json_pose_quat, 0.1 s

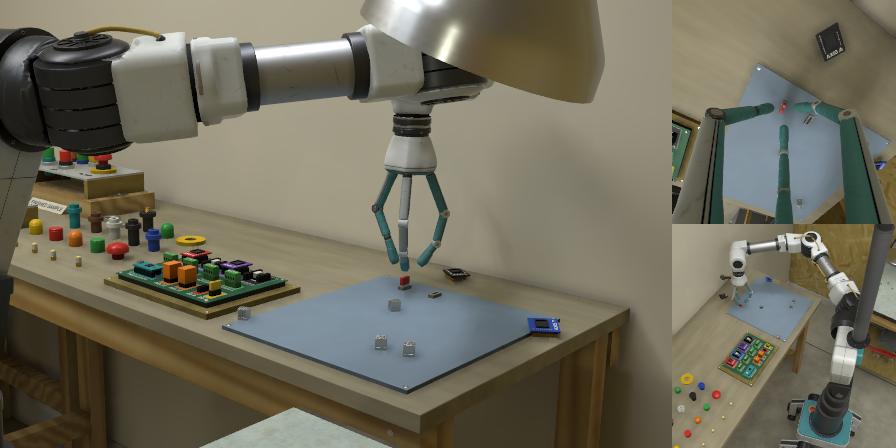R 611 -345 50, 0 0 -100, -26 -97 0, 35, tips 0 -24 200, 21 12 200, -20 12 199. Base. Camera -681 -868 418, 87 44 -22, 45 -89 2
{"arm": {"position": [0.611, -0.345, 0.050], "rotation": [0.001, -0.991, 0.132, -0.001], "gripper": 0.035, "thumb": [0.000, -0.024, 0.200], "index": [0.021, 0.012, 0.200], "middle": [-0.020, 0.012, 0.199]}, "base": [0.000, 0.000, 0.000]}

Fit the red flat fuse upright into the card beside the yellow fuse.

{"arm": {"position": [0.611, -0.345, 0.046], "rotation": [0.001, -0.991, 0.133, -0.001], "gripper": 0.029, "thumb": [0.000, -0.021, 0.199], "index": [0.018, 0.010, 0.199], "middle": [-0.018, 0.010, 0.199]}}
